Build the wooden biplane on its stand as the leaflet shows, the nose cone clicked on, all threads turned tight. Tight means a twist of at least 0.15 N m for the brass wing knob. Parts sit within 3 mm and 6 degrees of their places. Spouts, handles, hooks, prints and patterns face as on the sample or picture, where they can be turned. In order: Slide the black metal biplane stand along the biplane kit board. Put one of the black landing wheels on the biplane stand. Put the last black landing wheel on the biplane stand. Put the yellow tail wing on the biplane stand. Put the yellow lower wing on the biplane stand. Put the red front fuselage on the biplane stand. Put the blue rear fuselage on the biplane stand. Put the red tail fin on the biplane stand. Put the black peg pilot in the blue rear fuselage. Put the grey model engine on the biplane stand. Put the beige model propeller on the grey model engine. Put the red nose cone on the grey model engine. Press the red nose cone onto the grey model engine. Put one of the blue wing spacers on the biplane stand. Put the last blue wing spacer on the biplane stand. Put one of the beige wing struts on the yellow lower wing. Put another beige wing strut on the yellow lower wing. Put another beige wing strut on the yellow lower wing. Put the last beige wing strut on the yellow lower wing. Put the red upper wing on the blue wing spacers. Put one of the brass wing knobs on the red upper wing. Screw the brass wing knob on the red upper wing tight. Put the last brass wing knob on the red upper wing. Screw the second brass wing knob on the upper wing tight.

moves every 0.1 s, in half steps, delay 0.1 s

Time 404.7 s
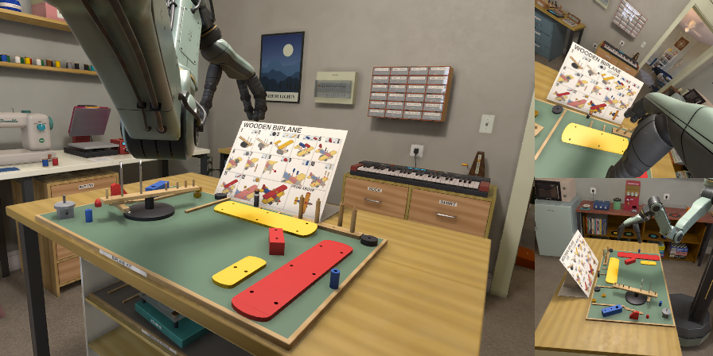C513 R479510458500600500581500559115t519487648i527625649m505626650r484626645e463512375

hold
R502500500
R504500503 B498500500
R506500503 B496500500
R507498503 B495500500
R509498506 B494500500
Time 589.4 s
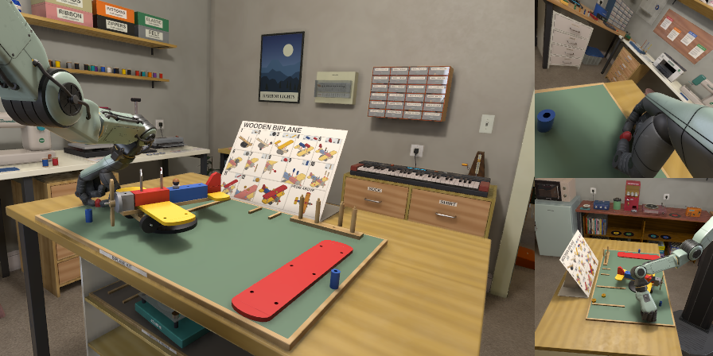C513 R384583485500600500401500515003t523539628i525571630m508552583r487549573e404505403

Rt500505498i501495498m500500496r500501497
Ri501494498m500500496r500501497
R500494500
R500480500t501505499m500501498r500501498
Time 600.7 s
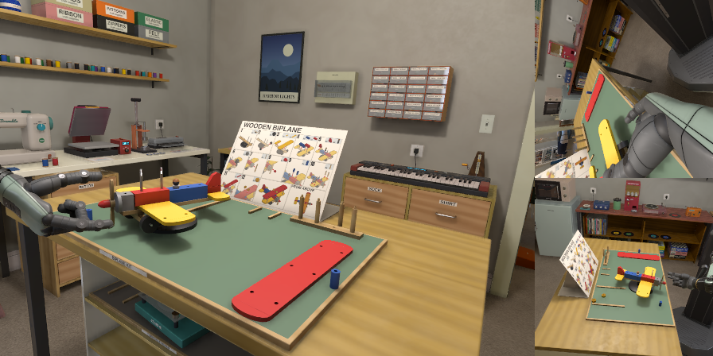C513 R418555416581500559542571443064t520499649i520613650m508552590r487548580e397532327

hold
hold
hold
R501488496504502501500
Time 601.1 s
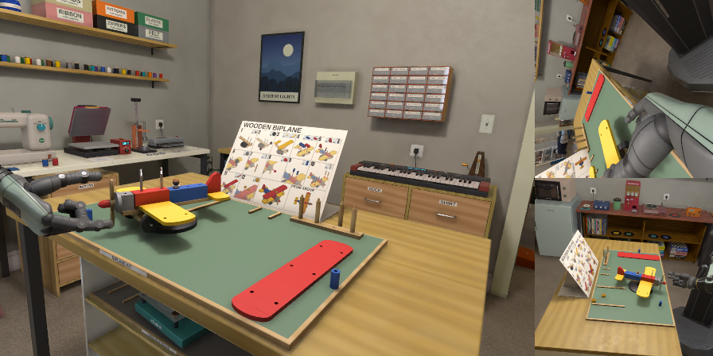C513 R418556416580501559542571443064t520499649i520613650m508552590r487548580e397532327

R501478496509504504500t500504500i500497500
R498472498521506510500t500508500i500493500
R498468498532510512500t500510500i500490500
R499464496542516516500t500511500i500490500
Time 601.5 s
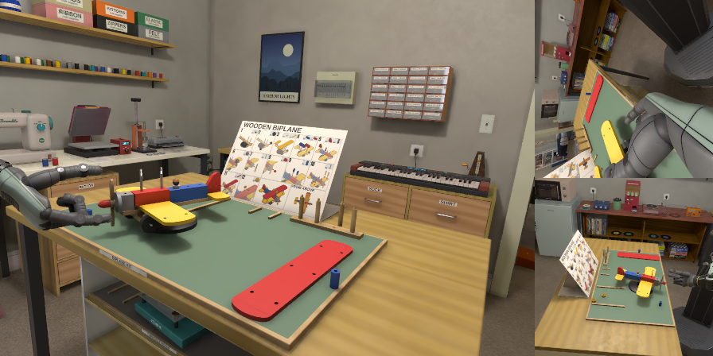C513 R418551415582499557537577448059t520503649i520609650m508552590r487548580e397532326

R499464494550520517500t500510500i500490500
R499466496552520518500t500501500i500499500
R496470499549520519500t500505500i500495500m500500497r500500497
R496472501551522520500t499500500i500498500m500501500r500500499
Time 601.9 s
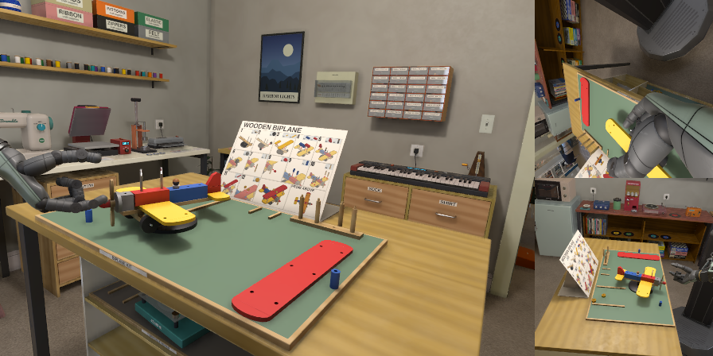C513 R418542413591492541518596480043t520513649i520599650m508552590r487548580e397532326

R498474502551524520500t500504500i500496500m500500501r500500501
R500478502549524519500i500497500m500500501r500500501
R499480504549524521500t500507499i500493499m500500498r500500498
R497480506551526522500t500499500i500500499m500500501r500500501
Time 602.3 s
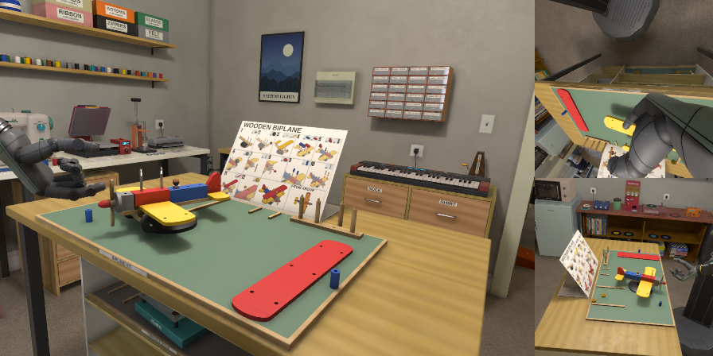C513 R418538413597494523504599512038t520517649i520595650m508552590r487548580e397532327

R497482507551526522500t500499500i500502500m500500501r500500501
R499484508551526522500
R500486508549526521500
R499488508549526521500
